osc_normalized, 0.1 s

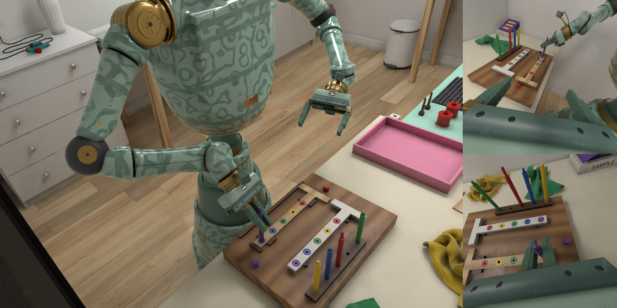R 388 -227 883, 72 5 -69, 7 -100 0, 11. L 301 130 945, 22 -89 -39, -97 -24 -1, 110. Base. Camera 799 -661 1588, -59 51 -62, 70 71 -9

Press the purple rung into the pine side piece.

[0.004, 0.000, 0.003, 0.006, 0.013, 0.004, 1.00, 0.000, 0.000, 0.000, 0.000, 0.000, 0.000, -1.00, 0.000, 0.000, 0.000]
